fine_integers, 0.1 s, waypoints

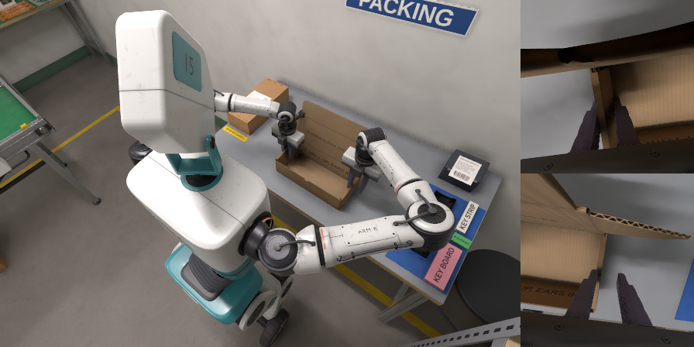R 474 -247 95, 0 1 -100, -3 -100 -1, 34. L 493 63 31, 0 0 -100, -4 -100 0, 20. Base. Camera -110 -385 976, 40 43 -81, 62 -78 -10
47359,-24693,9497,-31330,547,-40,3350,49298,6314,3113,31387,-658,11,1995,0,0,0

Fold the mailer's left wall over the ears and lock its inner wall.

47478,-24771,8274,-31355,592,-46,3423,49397,6677,3662,31267,-642,-12,826,7,-1,1
